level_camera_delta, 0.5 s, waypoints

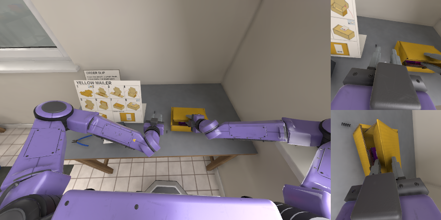R 144 579 382, -31 65 69, 3 -72 69, 34. L -47 518 356, 9 40 91, 100 1 -10, 30. Base. Camera 695, 0 79 62, 100 0 0

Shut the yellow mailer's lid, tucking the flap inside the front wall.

R500503497498501501499 L499500500500500500500 B500500500
